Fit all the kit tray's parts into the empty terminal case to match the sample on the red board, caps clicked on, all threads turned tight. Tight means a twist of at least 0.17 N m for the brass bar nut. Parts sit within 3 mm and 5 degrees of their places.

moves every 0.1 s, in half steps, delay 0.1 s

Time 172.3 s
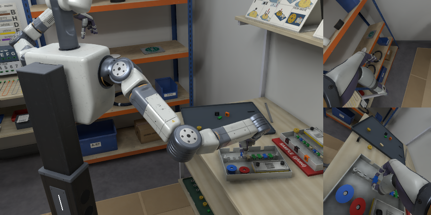C526 R572694518500600500500500600012t514529624i515566625m506545563r490543556l478542551e506637455 L390590676500600500458500409096t515512623i521394624m504394625r487393622l472396602e313587632

R500506500
R501506502
R500506500
R500508500
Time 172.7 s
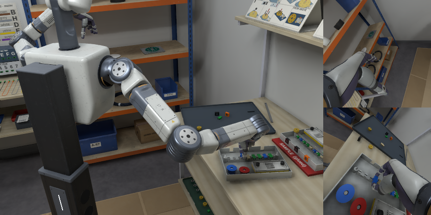C526 R572695518500600500500500600012t514529624i515566625m506545563r490543556l478542551e505637455 L390590675500600500458500409096t515512623i521394624m504394625r487393622l472396602e313587632

R500510500
R500512500500498500500
Rt503516496
R500504500
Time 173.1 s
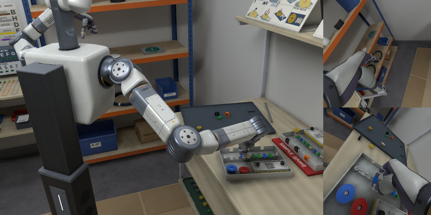C526 R572697518500600500499500600012t514529624i515566625m506545563r490543556l478542551e506638456 L390590675500600500458500409096t515512623i521394624m504394625r487393622l472396602e313587632

hold
hold
hold
R500498500t501509498i502491498
Rt500501500i500499500
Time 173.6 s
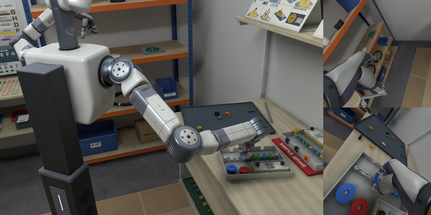C526 R572697518500600500499500600012t515529624i515566625m506545563r490543556l478542551e506638456 L390590676500600500458500409096t515512623i521394624m504394625r487393622l472396602e313587632

R500496500t500498500i500502500
R500492500t500496500i499504500
R500474500t500493500i500506500m500499502r500499502l500499501
R499454503500502500500t500493500i500506500m500499506l501498503
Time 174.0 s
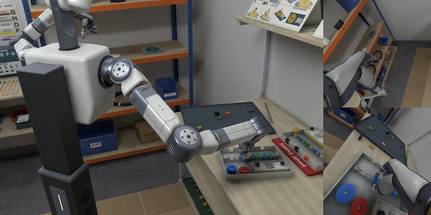C526 R572697518500600500499500600016t515526624i515569625m506545563r490543556l478542551e506638456 L390590676500600500458500409096t515512623i521394624m504394625r487393622l472396602e313587632

R498434520500506500500i500503500m500498507r500498506l501498506e507474486
R497428543500510500500t500498500i500501500m500499507r500499504l501499503
R494442581500514500500m500500505
R491464611500518500500m500501504r500500502l500500502
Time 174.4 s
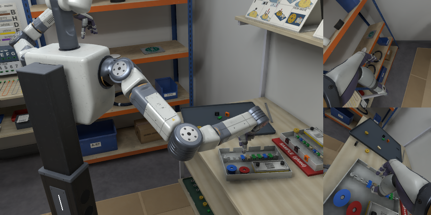C526 R572684524500600500503500600024t515520624i515574625m506542571r490541561l478540556e508633454 L390590675500600500458500409096t515512623i521394624m504394625r487393622l472396602e313587632

R489486631500522500500l500500502
R491494635500526500500r500500502e553478542
R490500633502528499500r500500502l500500502
R489500631502528499500r500500502
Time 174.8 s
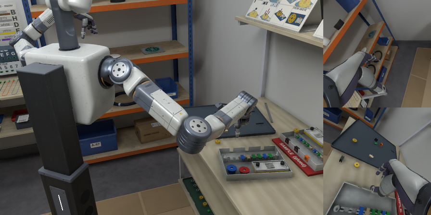C526 R570681549499600499519501598024t515520624i515574625m506543574r490541563l478540558e519629463 L390590676500600500458500409096t515512623i521394624m504394625r487393622l472396602e313587632

R489500625502526499500r500500502
R491500620502526499500l501499501
R491500611501524497500
R493500605501524497500e521538584
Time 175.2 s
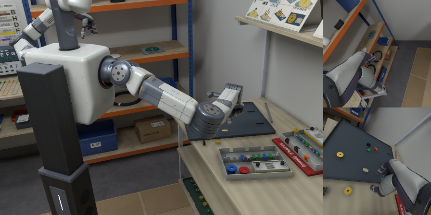C526 R568681570499600500534501594024t515520624i515574625m506543574r490541565l478540559e527625473 L390590676500600500458500409096t515512623i521394624m504394625r487393622l472396602e313587632

R493500605502524499500
R491504615502524499500
R489504627500524500500
R487510632500524500500
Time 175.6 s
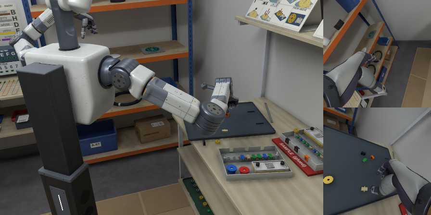C526 R567681591500600500549500587024t515520624i515574625m506543574r490541566l479539560e530635491 L390590675500600500458500409096t515512623i521394624m504394625r487393622l472396602e313587632

R489518625499522498500
R489542596501518497500
R494560561501512497500
R500564524499508498500
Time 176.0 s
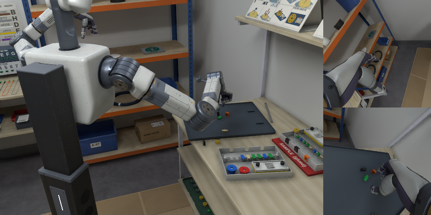C526 R565686616500600500562500578024t515520624i515574625m506543574r490541566l479539560e525647519 L390590676500600500458500409096t515512623i521394624m504394625r487393622l472396602e313587632

R501550506
R501530497
hold
hold
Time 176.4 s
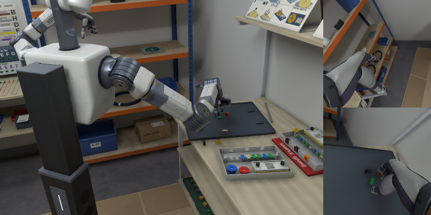C526 R565695618500600499564500577024t515520624i515574625m506543574r490541566l479539560e523649521 L390590675500600500458500409096t515512623i521394624m504394625r487393622l472396602e313587632

hold
R502514499503502501500
R504526498
R502534499
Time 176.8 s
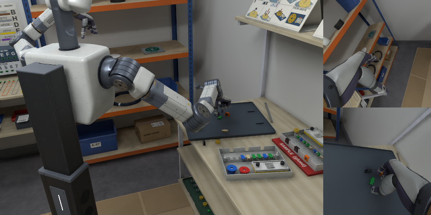C526 R565696618500600500564500576024t515520624i515574625m506543574r490541566l479539560e523649521 L390590675500600500458500409096t515512623i521394624m504394625r487393622l472396602e313587632

R502530499
R500524500
R500514500
hold
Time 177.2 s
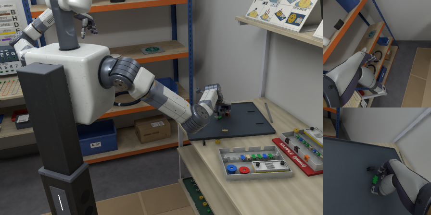C526 R566701618500600501564499576024t515520624i515574625m506543574r490541566l479539560e521651521 L390590676500600500458500409096t515512623i521394624m504394625r487393622l472396602e313587632

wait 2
Rt500506500i500494500
Rt501503500i501497500
Rt501509498i501490498m500500499r500500498l500500498
Rt501515497i502484496m500500497r500500497l501500497
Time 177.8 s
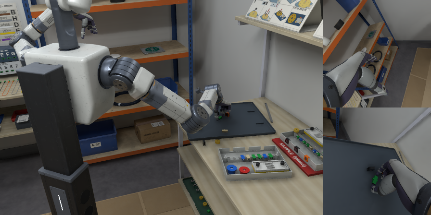C526 R566701618500600501565499576020t515522624i515572626m506543574r490541566l479539560e521651521 L390590675500600500458500409096t515512623i521394624m504394625r487393622l472396602e313587632

R499502498t501516496i502484496
R500480500m500500497r500500497l501501497
R502456499t501513497i501488497m500500497r500500497
R503422492500496500500m500500497l500500498
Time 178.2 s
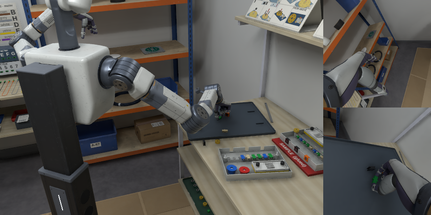C526 R565701618500600500564500576012t515528623i516566624m506543571r490540563l479539557e521651521 L390590675500600500458500409096t515512623i521394624m504394625r487393622l472396602e313587632

R500408476500490500500i501487497m500500497r500500497l500500498
R502416438500484500500t501514497i502486497m500500497l500500498
R502440399501480502500
R503468370501478502500m500500497r500501498l500501498
